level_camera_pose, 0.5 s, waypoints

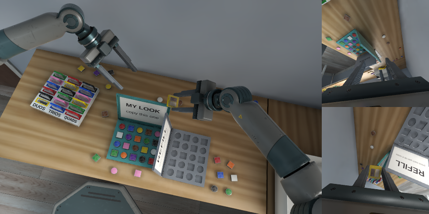R 117 748 323, -53 80 29, -12 26 -96, 45. L -75 699 396, 58 75 -31, 55 -8 83, 76. Camera 978, 7 93 37, 100 -7 0
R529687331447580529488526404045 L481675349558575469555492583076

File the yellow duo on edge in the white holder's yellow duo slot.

R507682338439572533456504410034 L495675344563570466548499588076
